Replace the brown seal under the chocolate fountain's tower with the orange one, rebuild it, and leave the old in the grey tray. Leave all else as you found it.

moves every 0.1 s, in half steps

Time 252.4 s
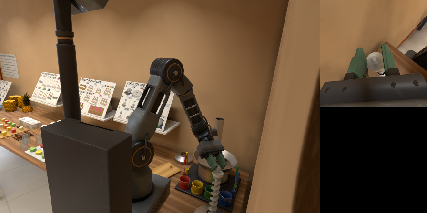C516 R563610418529549418406499466032e507519430

hold
R500500500500500500468
hold
hold
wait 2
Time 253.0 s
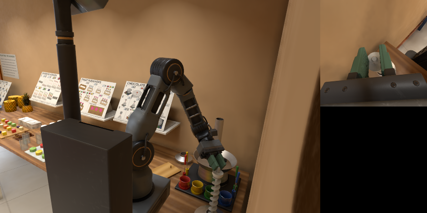C516 R563610418529549418406499466019e507519430

hold
hold
hold
hold
hold
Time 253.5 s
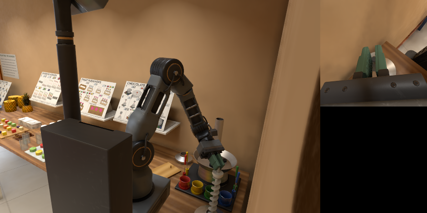C516 R563610418530549418406499466011e507519430

R500476500
R500452500
R498432499
R500424500
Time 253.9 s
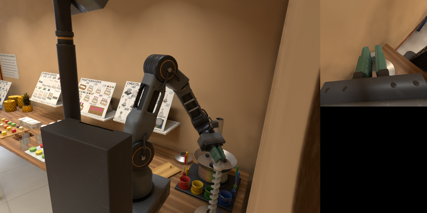C516 R563600418530549418406499466011e501516426

R502422505498498499500
R504426514498494499500
R512434540500484500500
R519442568501474498500
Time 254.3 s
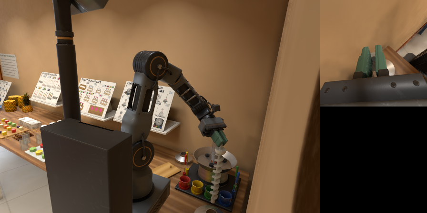C516 R565585424536549421409499458011e492513421

R525444593501466498500
R526442608500462500500
R524438614500462500500
R522436613501462498500
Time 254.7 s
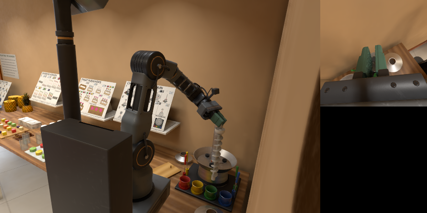C516 R570572447556549433423499436011e490513423

R518432612501460498500
R513428610500460500500
R505424608500460500500
R499420606499460497500
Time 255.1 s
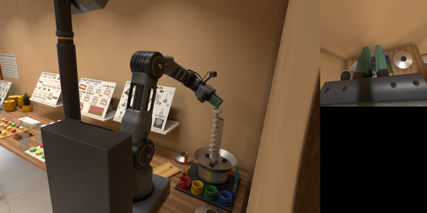C516 R572556470573549452445499416011e490513426

R494416604499460497500
R490416602500462500500
R496416602501460503500
R507416602501458503500
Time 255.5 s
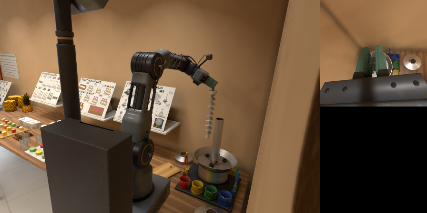C516 R570538492583550474471499404011e490514430

R530418597503460499500
R553420586504462495500
R561416561502464494500
R558414535499468496500
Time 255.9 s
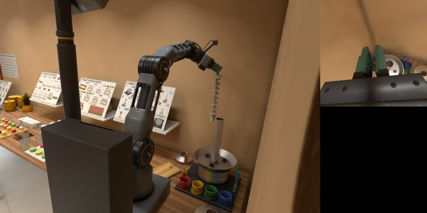C516 R580521508587549497497500400011e495517438

R540426507499476497500
R523446495498484499500
R508470494
R503490497500498500500
